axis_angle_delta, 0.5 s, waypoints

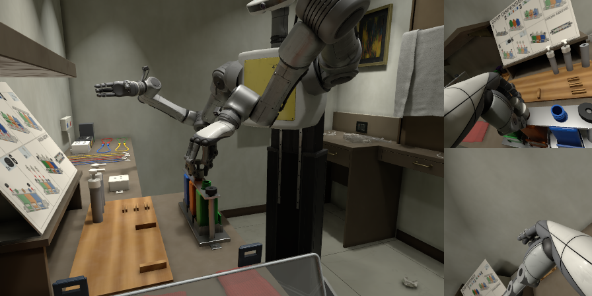R 411 -561 375, 76 65 -3, 65 -76 -9, 104, tips 9 -10 133, 25 112 135, 7 113 135, -11 113 131. L 501 27 145, 15 -12 -98, -99 2 -15, 23, tips 15 -31 134, 26 -71 135, 7 -69 136, -11 -47 60. Base. Camera 1033 573 361, -74 -65 -20, -66 75 -1

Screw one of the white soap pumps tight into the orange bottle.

right position: 0.0 0.0 0.0; rotation: -0.66 -0.76 0.02 0.1
left position: 0.1 0.0 0.0; rotation: 0.00 0.00 -1.00 20.6; gripper: 0.7; thumb: -0.5 -2.3 -0.8; index: -0.2 1.4 -0.4; middle: 0.0 0.9 -0.3; ring: 0.0 0.0 0.0
base: 0.0 0.0 0.0
